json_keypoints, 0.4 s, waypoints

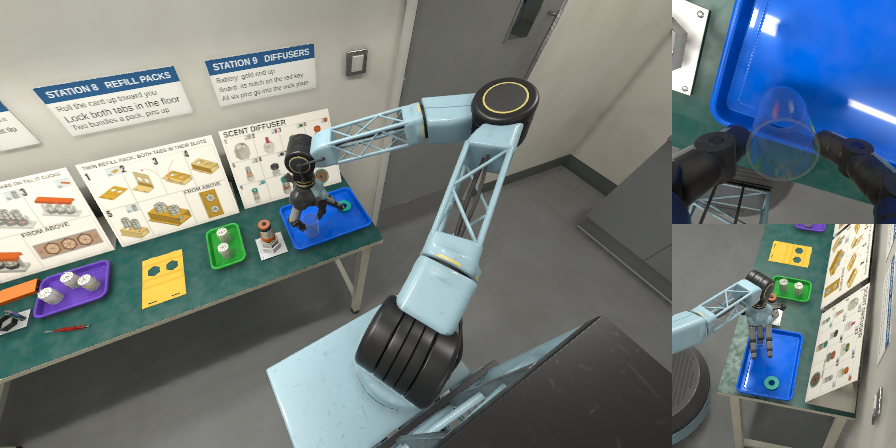R 573 -50 103, 0 -2 -100, 22 -98 2, 47, tips 0 -37 176, 30 114 166, 0 33 178, -30 114 166. Camera 6 166 844, 54 -30 -79, -49 -87 0
{"arm": {"points": [572.8, -47.4, 222.9, 566.0, -17.7, 102.1, 580.4, -83.0, 103.7], "thumb": [0.0, -37.2, 175.8], "index": [30.3, 114.2, 165.8], "middle": [0.0, 33.0, 178.1], "ring": [-30.3, 114.2, 165.8]}}

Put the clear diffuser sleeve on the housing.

{"arm": {"points": [579.6, -23.0, 304.7, 566.4, -2.6, 184.3, 592.8, -47.3, 185.0], "thumb": [0.0, -28.5, 174.3], "index": [30.3, 102.3, 173.3], "middle": [0.0, 19.5, 174.8], "ring": [-30.3, 102.4, 173.3]}}
